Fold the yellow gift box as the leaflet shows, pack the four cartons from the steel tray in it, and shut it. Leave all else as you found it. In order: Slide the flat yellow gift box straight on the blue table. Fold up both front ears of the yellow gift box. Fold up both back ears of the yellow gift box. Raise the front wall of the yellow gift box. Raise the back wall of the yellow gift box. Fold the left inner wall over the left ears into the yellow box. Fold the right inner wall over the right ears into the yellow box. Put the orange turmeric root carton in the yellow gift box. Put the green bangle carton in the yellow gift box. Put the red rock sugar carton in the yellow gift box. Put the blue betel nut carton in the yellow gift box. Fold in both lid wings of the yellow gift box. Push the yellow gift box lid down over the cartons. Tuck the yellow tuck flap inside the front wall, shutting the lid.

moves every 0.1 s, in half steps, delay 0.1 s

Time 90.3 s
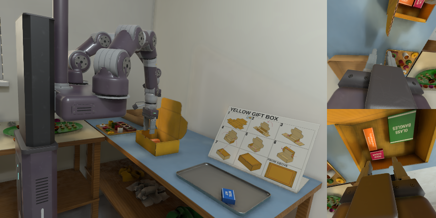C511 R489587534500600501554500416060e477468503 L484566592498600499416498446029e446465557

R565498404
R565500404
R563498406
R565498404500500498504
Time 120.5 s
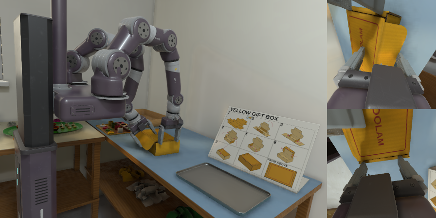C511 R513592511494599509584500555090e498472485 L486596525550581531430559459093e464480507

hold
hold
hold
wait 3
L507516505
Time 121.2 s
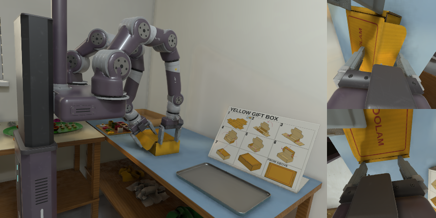C511 R513592511494599509584500555090e498472485 L486596525550581531430559459094e464481508

L505520503
hold
L505502505
L509494506
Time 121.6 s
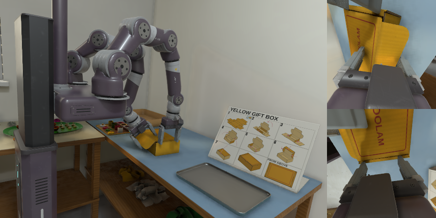C511 R513592511494599509584500555090e498471485 L487598526552579532432561460094e464484507

L514484508
L516470511
L518458511497500505500
L523450514489500516500
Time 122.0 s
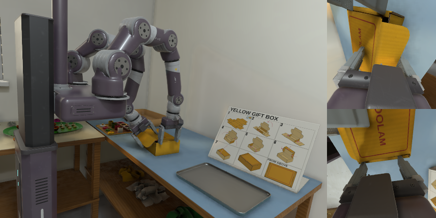C511 R513592511494599509584500555090e498471485 L488595527552580532431561460094e464481508

L530448517485500525500
L532460520483500530500
L532474520483500530500
L532486518484500523500
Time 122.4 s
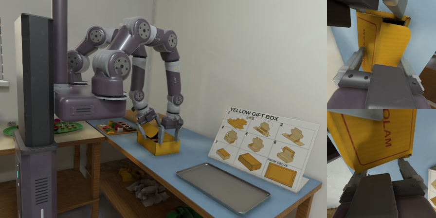C511 R513592511494599509584500555090e498471485 L493585530535591523421541454094e461464517

L529492515487500519500
L520496508492500510500
hold
hold
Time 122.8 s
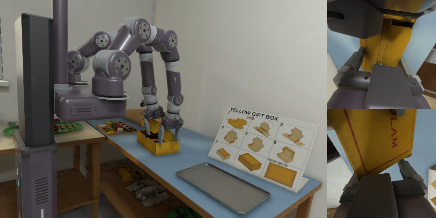C511 R513592511494599509584500555090e498471485 L497584532524596515417528451094e463463521

hold
L511502506500500500495
L518504507498500500483
L507500503
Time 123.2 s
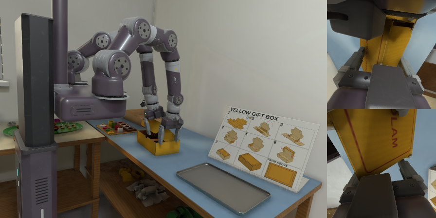C511 R513592511494599509583500555090e498471485 L499584533524596516418529451081e464463521

L484502491500500500490
L473502487507500493490
L466506482509502484490
L466508480511502482490
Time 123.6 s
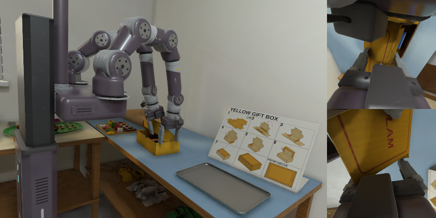C511 R513592511494599509583500556090e497471485 L498584532530594519420535452060e461464518

L475510485509502484490
L486508491504500491489
L493502495502500498500
hold
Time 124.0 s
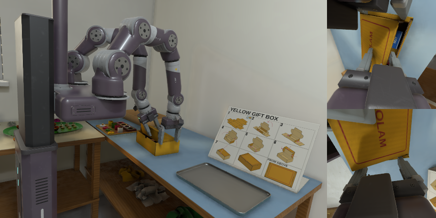C511 R513592511494599509583500556090e498471485 L493586529539589524424546454049e460467515

L498500498
hold
L496500499500502500497
L484504493500500500508
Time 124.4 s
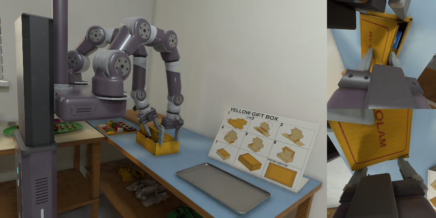C511 R513592511494599509583500556090e498471485 L493586529539589524424546455047e460466515

L471508485500498502509
L466518482
L468528482
L475534485
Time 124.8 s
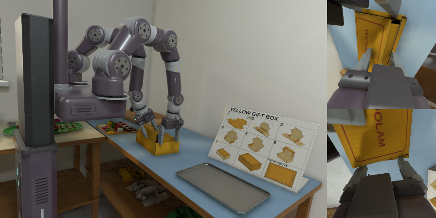C511 R513592511494599509583500556090e498471485 L488589526539589525424546454057e460469512

L482536489
L489530494
L493524497
L498512500498500500500
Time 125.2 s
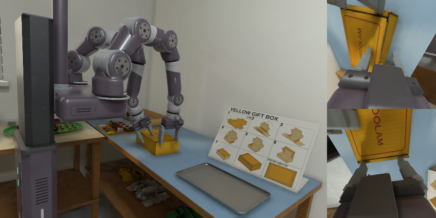C511 R513592511494599509583500556090e498471485 L485595525539589525424546454056e462475510

L498506500
hold
hold
R497490494 L498480500
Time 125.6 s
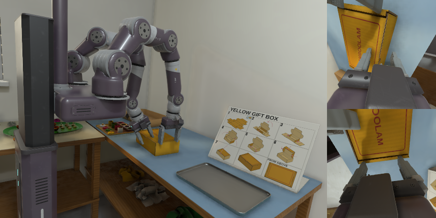C511 R513592511494599509583500556090e498471485 L485596525539589524424546454056e462476511

R495466493 L496456501
R488436482 L481430508
R477422466 L456418517500500500512
R471426445 L435428531
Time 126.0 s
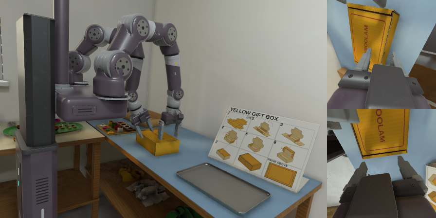C511 R511581507494599509583500556090e494461481 L481583526539589524424545454058e456463512

R468440431500500500500 L423444544502500500521
R469450425 L419454553
R471456426 L417458555500500500511
R480472451 L415458553
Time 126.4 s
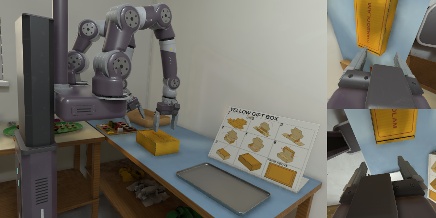C511 R505569492495599510583499556090e487449468 L464572537539589523424546454090e444452524

L422460548
R497498496 L449476532502498502500
L482492514
hold
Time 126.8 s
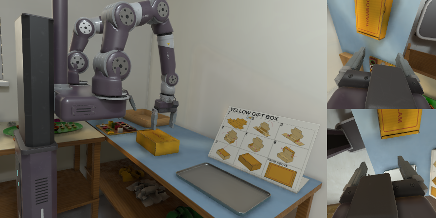C511 R503568490494599509583500556090e486447467 L453567543539589524424545454090e435447531

hold
hold
hold
L496498499
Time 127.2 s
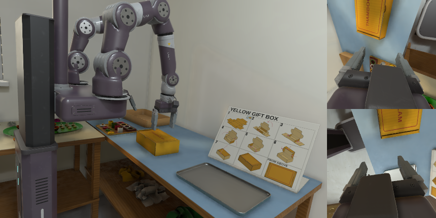C511 R504568490494599509583500556090e486447467 L454567543538589524424545454090e435447531

hold
L496500499
hold
hold
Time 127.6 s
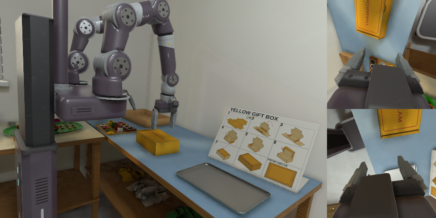C511 R504568490494599509583500556090e486447467 L453567543538589524424546454090e435447531

hold
hold
hold
hold
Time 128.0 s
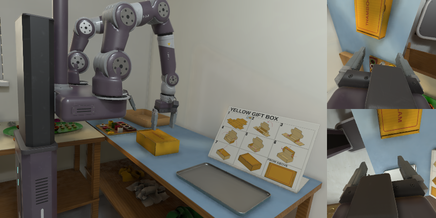C511 R504568490494599509583500556090e486447467 L453567543538589524424545454090e435447531

hold
hold
hold
hold
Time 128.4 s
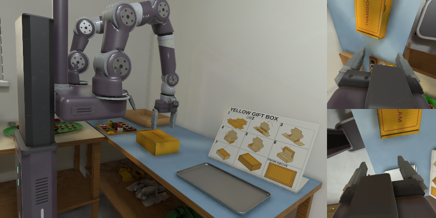C511 R504568490494599509583500556090e486447467 L453567543538589524424545454090e435447531

done
